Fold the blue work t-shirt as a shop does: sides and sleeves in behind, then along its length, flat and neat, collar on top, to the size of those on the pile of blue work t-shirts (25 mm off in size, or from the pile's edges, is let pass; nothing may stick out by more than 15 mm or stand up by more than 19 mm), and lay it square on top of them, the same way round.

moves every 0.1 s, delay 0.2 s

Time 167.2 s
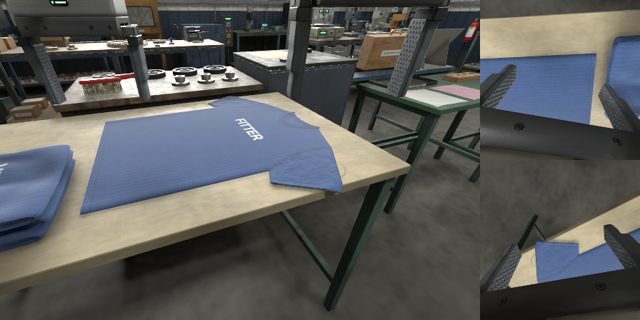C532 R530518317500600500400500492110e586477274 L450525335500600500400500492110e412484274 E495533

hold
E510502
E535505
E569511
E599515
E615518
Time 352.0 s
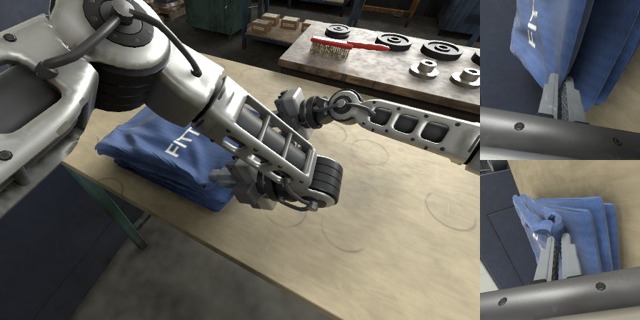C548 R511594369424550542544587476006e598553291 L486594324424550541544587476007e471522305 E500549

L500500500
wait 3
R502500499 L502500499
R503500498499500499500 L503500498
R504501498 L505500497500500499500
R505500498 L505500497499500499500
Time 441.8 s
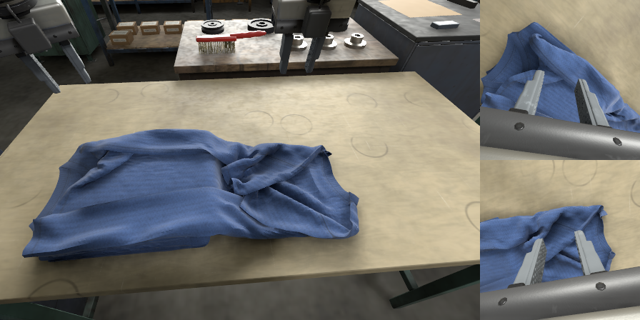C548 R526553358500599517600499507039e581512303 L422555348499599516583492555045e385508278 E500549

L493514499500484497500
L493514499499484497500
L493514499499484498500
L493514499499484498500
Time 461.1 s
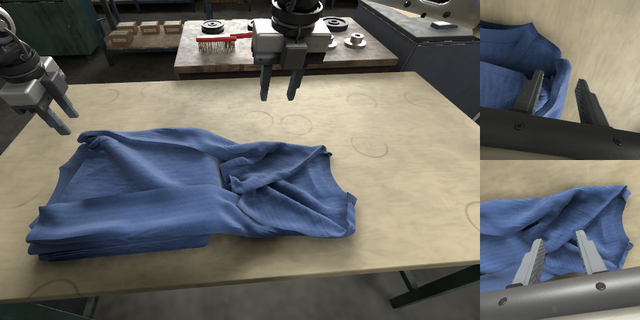C548 R516564348495599511600504508042e580517305 L403583354500599511492489599043e383518279 E500549

R484524479496500502500
R486524480496500502500
R488524482497500501504
R489522483497500501500
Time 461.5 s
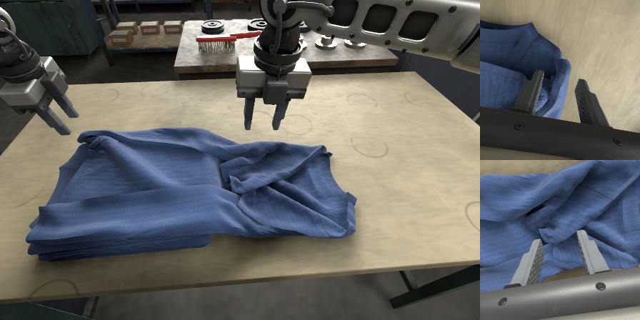C548 R509574339492600505599508508045e579523306 L403583354500599511492489599043e383518279 E500549

R491519485
R493517487498499501500
R494514490498499501500
R497508494
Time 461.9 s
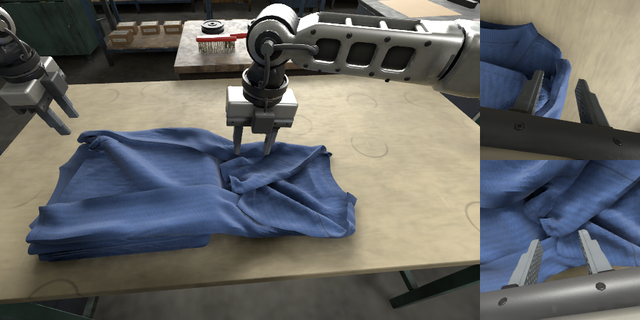C548 R505584332491600501599509507049e578528306 L403583354500599511492489599043e383518279 E500549

hold
hold
hold
R500500500500503500500
R500500500500506500500e501495500
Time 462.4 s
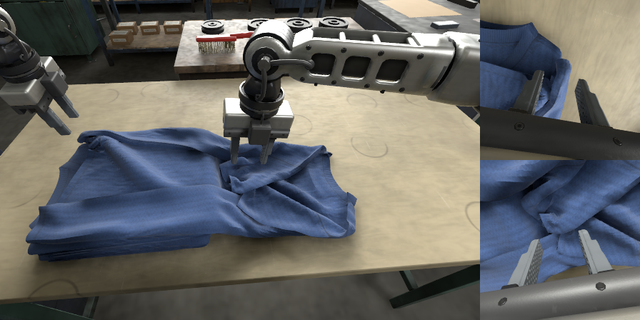C548 R504587329490599500599510508049e578530307 L403583354500599511492489599043e383518279 E500549

R500500499499508500500
R500500499499510499500
R500501499500511499500
R500501499500511499500
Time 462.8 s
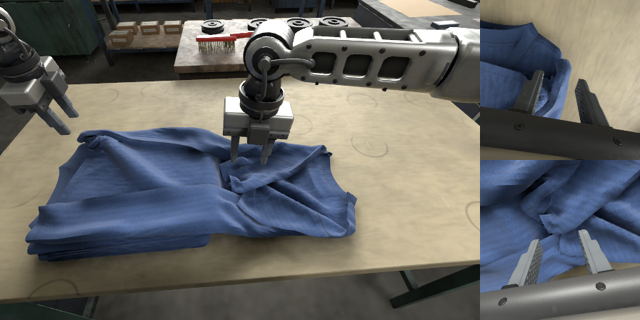C548 R504586329490599500599510500049e578529307 L403583354500599511492489599043e383518279 E500549

R500501499499512499500
R499501499499513499500
R499502499499514499500
R500503498499515499500
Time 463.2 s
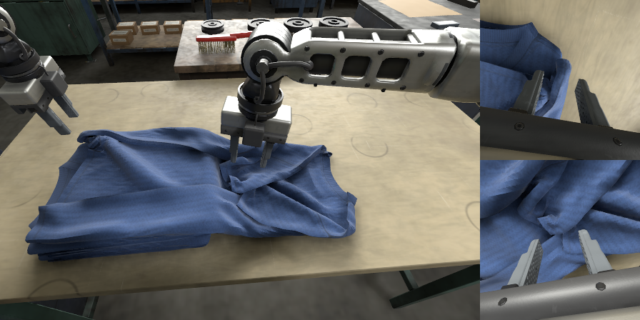C548 R504587329491600501598509483049e577528307 L403582354500599511492489599043e383518279 E500549

R500504498499516499500
R500504499499516499500
R499504499499516499500
R499505499499517498500
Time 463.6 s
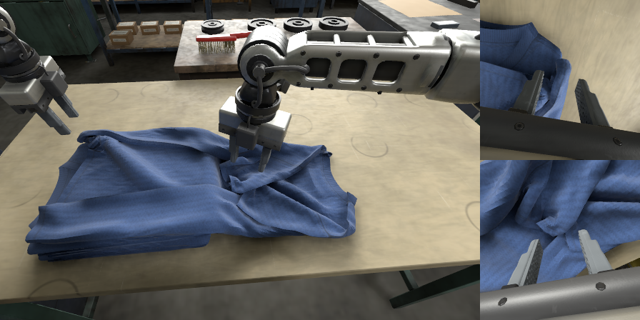C548 R503588328493600501592507460049e576529307 L403582354500599511492489599043e383518279 E500549

R499506499499517498500
R499506499500517499500
R499506499500517499500
R499506499499516499500
